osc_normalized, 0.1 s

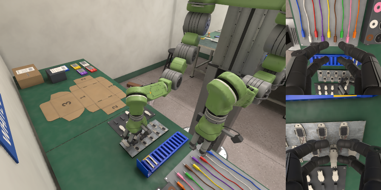R 596 -87 30, 0 0 -100, 100 -1 0, 13, tips 18 -15 130, 18 14 130, -18 15 131, -18 -15 130. L 505 172 162, 0 0 -100, 100 0 0, 18, tips 18 17 147, 18 -17 146, -18 -17 146, -18 17 146. Base. Camera 897 277 636, -55 -60 -59, -75 66 2

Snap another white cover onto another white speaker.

[0.000, 0.000, -0.019, 0.000, 0.000, 0.000, 0.79, 0.000, 0.000, 0.000, 0.000, 0.000, 0.000, 0.000, 0.000, 0.000, 0.000, 0.000, 0.000, 0.000, 0.000, 0.000, 0.000, 0.000, 0.000, 0.71, 0.000, 0.000, 0.000, 0.000, 0.000, 0.000, 0.000, 0.000, 0.000, 0.000, 0.000, 0.000, 0.000, 0.000, 0.000]
